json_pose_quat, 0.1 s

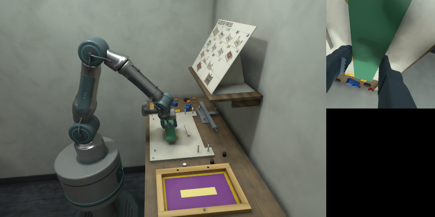R 447 90 864, 0 50 -87, -100 0 -1, 54. Base. Camera 404 -854 1491, 4 88 -48, 100 -7 -6
{"arm": {"position": [0.447, 0.090, 0.864], "rotation": [0.185, -0.685, 0.681, 0.182], "gripper": 0.054}, "base": [0.000, 0.000, 0.000]}

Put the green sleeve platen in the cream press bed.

{"arm": {"position": [0.449, 0.089, 0.864], "rotation": [0.186, -0.685, 0.681, 0.181], "gripper": 0.046}}
